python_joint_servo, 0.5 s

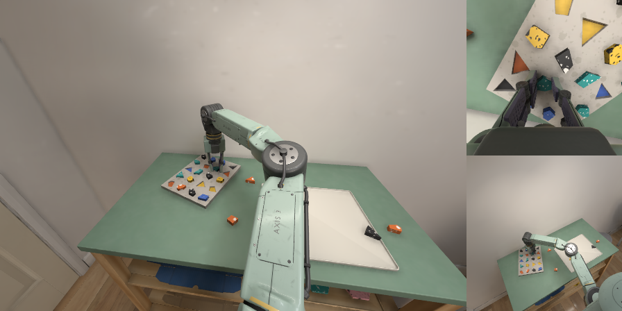R joints 17 107 -97 62 -72 92 28, 848 156 35, 0 0 -100, -27 96 0, 26. Torso joints 581. Base. Camera 245 10 491, 84 10 -54, 11 -99 0
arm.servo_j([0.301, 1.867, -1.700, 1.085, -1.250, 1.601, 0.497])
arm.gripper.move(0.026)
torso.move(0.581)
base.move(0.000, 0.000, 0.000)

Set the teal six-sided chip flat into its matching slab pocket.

arm.servo_j([0.304, 1.868, -1.701, 1.086, -1.249, 1.600, 0.505])
arm.gripper.move(0.041)
